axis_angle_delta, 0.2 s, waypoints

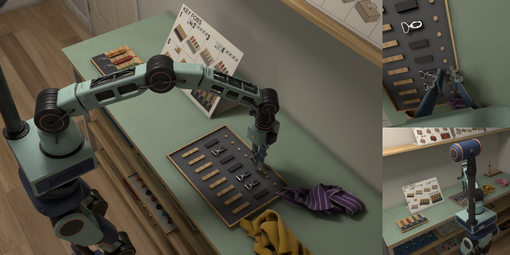R 605 -344 905, -1 1 -100, 100 8 -1, 20. Base. Camera -196 -1124 2211, 38 58 -72, 83 -55 0

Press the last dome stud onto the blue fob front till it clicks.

position: 0.5 -3.0 -0.2; rotation: -0.18 -0.21 -0.96 2.6
